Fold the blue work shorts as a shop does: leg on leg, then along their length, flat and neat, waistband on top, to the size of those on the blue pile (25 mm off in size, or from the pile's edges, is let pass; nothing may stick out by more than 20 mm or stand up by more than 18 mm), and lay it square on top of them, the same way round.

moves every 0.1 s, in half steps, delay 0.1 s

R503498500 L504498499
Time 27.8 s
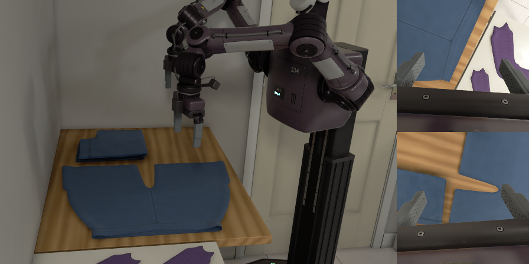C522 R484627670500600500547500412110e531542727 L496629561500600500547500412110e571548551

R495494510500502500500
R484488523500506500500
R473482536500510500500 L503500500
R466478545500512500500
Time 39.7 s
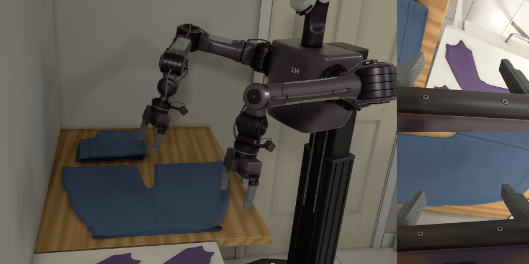C522 R462660614470594485547500412110e494580697 L531660533486599492546499411110e607568516

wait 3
L503498503
hold
L503498503
hold
hold
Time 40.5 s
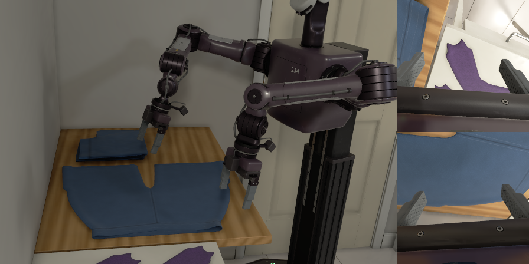C522 R462660614470594485547500411110e494580697 L531660534485599492546500411110e608568516

hold
B505499496
B512498489
B521496481
R494504503 B529495474
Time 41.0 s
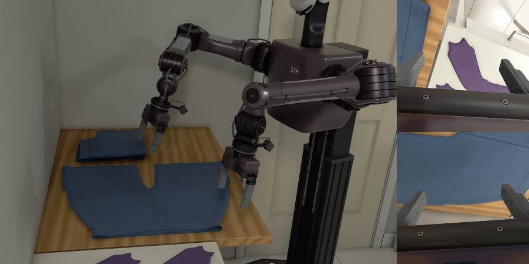C522 R461659616469594485545501411110e493580698 L528660534485598492545500411110e604568516

B536494468
B541493464
B543491461
B544491460
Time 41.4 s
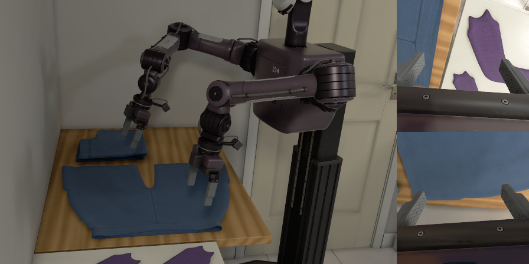C522 R443660625468594488537500407110e484581704 L502660538484599494536500407110e577568512

B543491461
B540492463
B536493467
B531495472
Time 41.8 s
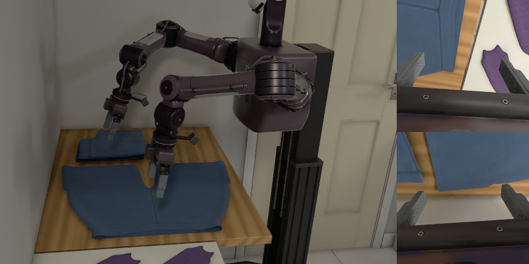C522 R421660643467594492524500403110e471580716 L468660548484599496524500403110e536568513

B524496478
B516497485
hold
hold
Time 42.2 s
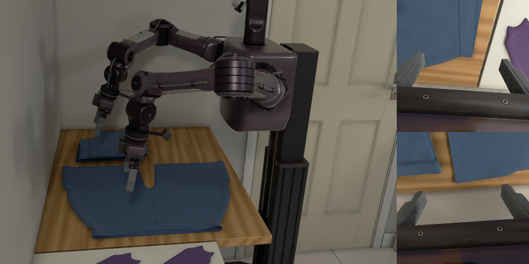C522 R412660651467594494518500402110e468580720 L453660553484599497518500402110e522568514

hold
hold
hold
hold
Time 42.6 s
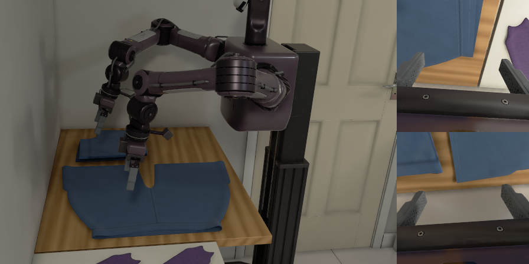C522 R414659651466594494518500402110e468580720 L455660553483599497518500402110e523568514

hold
hold
hold
hold
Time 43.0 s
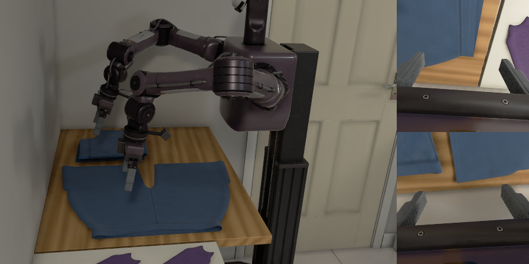C522 R413660651467594494518500402110e468580720 L454660553484599497518500402110e523568514

R489510497500500500493 L490508498501500499493
R476522492500500500483 L476520495500500497483
R469530490 L468530492499500496500
R465534489500500500470 L465534492502500496474
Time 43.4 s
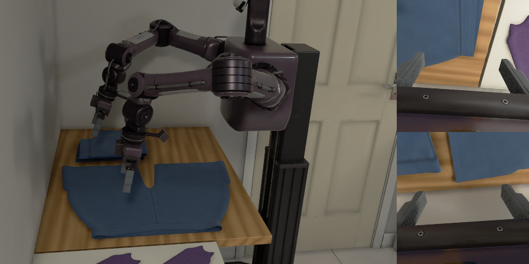C522 R410662650467594494518500402110e467582718 L452662553485599497518500402106e520569515

R464538487 L465536492502500496500e458528517
R464540487499500501465 L465540492500500494487e456540517
R462546489 L466546493502500493500e454540521
R462548489499500501481 L469550493502500493487e455532525
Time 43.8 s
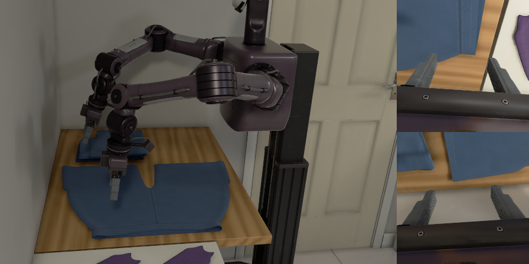C522 R400672647467594494518500402067e463587710 L442672550490599498518500402067e509577520

R465550489 L470550495502500496500e456526530
R466552490500500500490 L475552496502500496490
R468552492 L480552496500500494500
R471548492 L483550497500500494500
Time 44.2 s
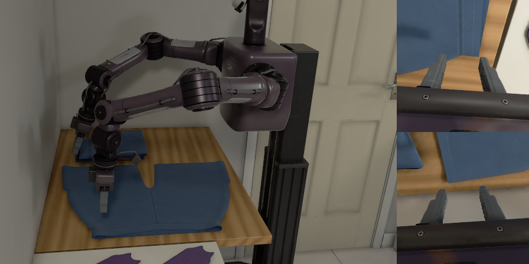C522 R393682645467594494518500402044e461592704 L436683549494600499518500402044e503581524

R478546494 L486548497502500496500
R480544494 L490546498502500496500
R483540497e500524462 L494540500500500497500e475542523
R487532498 L497532500500500497500e482536519
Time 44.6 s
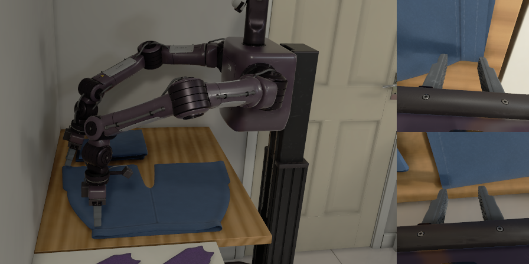C522 R386694643467594494518500402044e460600694 L432695548499600500518500402044e496590530

R496516498 L500518500e487524512
Le491510508
R503498503
R503498503
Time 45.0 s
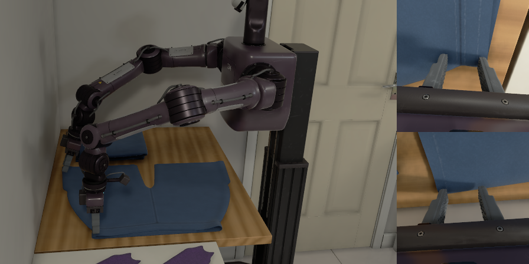C522 R385698642467594494518500402044e460601692 L432699548500600500518500402044e495593531

hold
R501500501 L503502500
R501504501 L503504500
R501506501 L504504502
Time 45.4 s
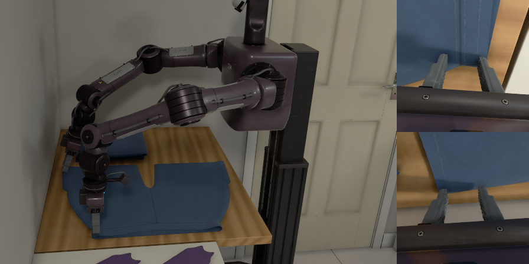C522 R384698642467594494518500402044e460602692 L432699548500600500518500402044e495593531

R501504501 L503504503
R501504501 L503506503
R500504500 L503506500
R500504500 L503504500
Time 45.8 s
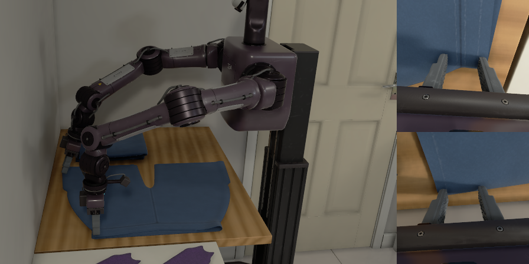C522 R384700642467594494518500402044e460603690 L432701549500600500518500402044e495594531

R501504501 L503504500
R501504501 L503504500
R501504501 L503504500
R500506500
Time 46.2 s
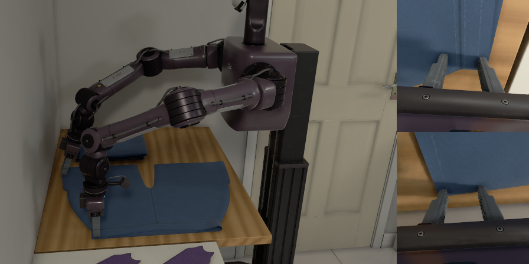C522 R384701642467594494518500402044e460604690 L432702548500600500518500402044e495594532

R500508500 L503502500
L503504500
R501508501 L501504501
hold
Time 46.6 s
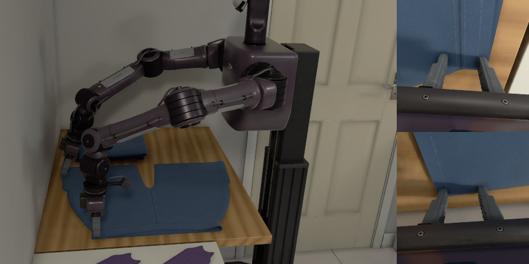C522 R383701642467594494518500402044e460604689 L432702548499600500518500402044e495595532

hold
R501508501500500500495 L501504501500500500495
R501506499 L501504504
R503506497499500501490 L503504506501500499490
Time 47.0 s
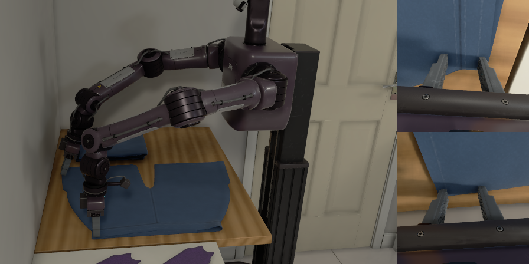C522 R383701642467594494518500402044e460604688 L432702548500600500518500402044e495595532

R503508494 L501504507
R504508496500500500490 L501504510500502500490
R504508496 L501504510500500500494
R504508496500500500494 L503504509500500500490
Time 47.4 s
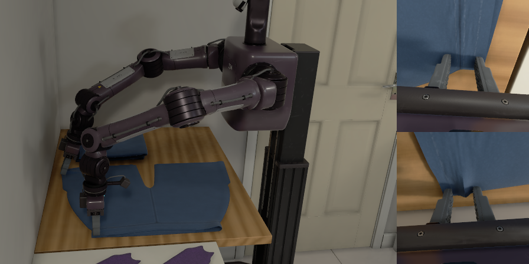C522 R383701641466594494518500402029e460605688 L431702549500600499518499402034e494595533

R506508495 L501504507
R507508496499500499495 L501504510503500500490
R506508495 L501506510503500500490
R504508496499500499495 L501506507500500500490
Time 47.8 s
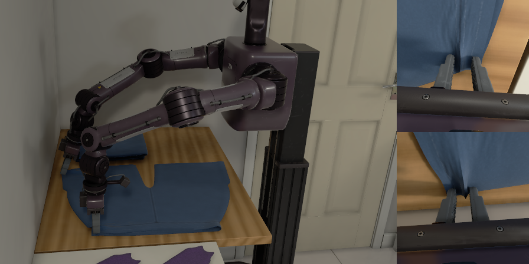C522 R383701640466594494518500402019e460605687 L431702550500600500518500402025e494595533

R506508495 L503506509
R506508495499500499494 L503506509501500499490
R506508495 L501506507501502499492
R504508496500500500495 L501506507501502501494
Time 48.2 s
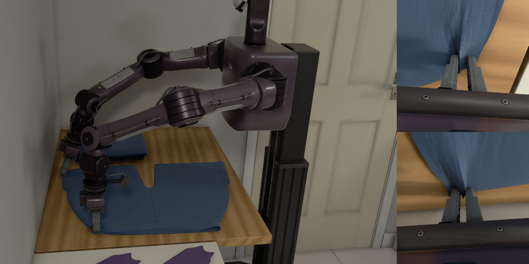C522 R383701639466594494518500402008e460605686 L431702552500600500518499402008e493595534

L503506503501500501500
hold
hold
hold
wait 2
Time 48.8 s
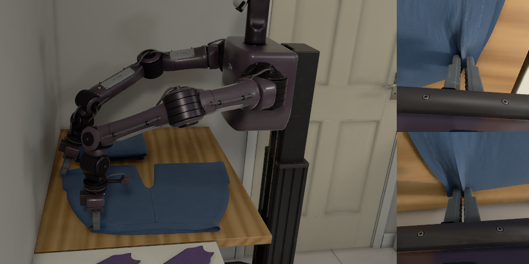C522 R383701638466594494518500402004e460605686 L431702552500600500518500402006e494595534

L503504503
hold
L501506501
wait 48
R508496500 L503500503500500503500
R513480502500500500500 L504492502500500506500
R515464505500500503500 L504484502498500507500
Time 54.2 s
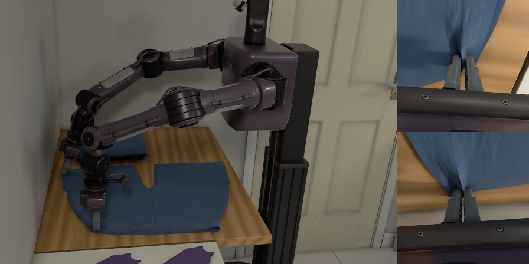C522 R384701638466594494518500402004e460605687 L431702552499600500518500402006e494595533

R521456505498500504500 L506476503497500508500
R522450506498500504500 L508472503497500511500
R524448508498500504500 L510472502498500513500
R525448507500500506500 L507472502500500511500
